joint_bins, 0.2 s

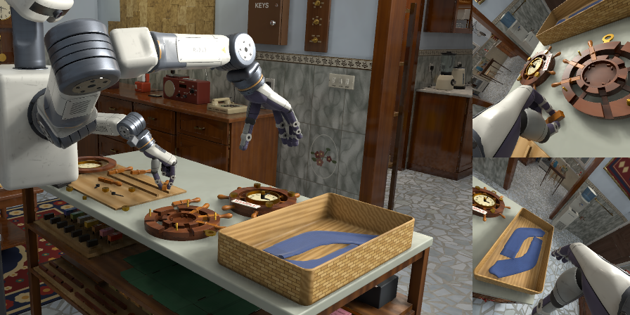R joints 27 119 -17 116 107 -54 18, 435 -448 354, 0 0 -100, 100 0 0, 96, tips 15 -12 123, 21 106 124, 4 106 125, -13 107 122, -28 104 102. L joints 50 54 -67 125 42 -64 39, 476 141 83, 3 1 -100, -86 52 -2, 2, tips 16 -35 124, 16 -59 125, 6 -45 63, -10 -42 56, -22 -42 51. Torso joints 712. Base. Camera -231 -1323 599, 54 80 -25, 83 -55 3

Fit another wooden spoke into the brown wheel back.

128 128 128 128 128 128 128 255 128 128 128 128 128 128 128 128 128 128 128 128 128 128 128 128 89 123 125 96 86 169 0 128 128 128 128 128 128 128 128 128 128 128 128 128 128 128 128 128 128 128
